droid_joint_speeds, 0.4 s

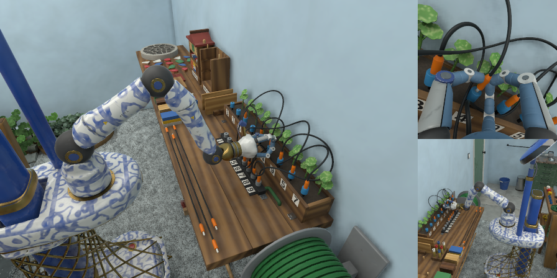R joints 0 53 -12 106 -8 -69 99, 746 -73 146, 100 0 -2, 0 -100 6, 6, tips 0 -14 132, 7 8 131, -4 8 131. Torso joints 521. Base. Camera 278 -726 750, 24 76 -61, 95 -32 -3

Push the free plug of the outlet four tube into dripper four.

[0.01, 0.03, 0.01, -0.01, 0.00, -0.02, 0.00, 0.86, 0.000, 0.000, 0.000, 0.000, 0.000, 0.000, 0.000, 0.000, 0.000, 0.000, 0.000, 0.000, 0.000]
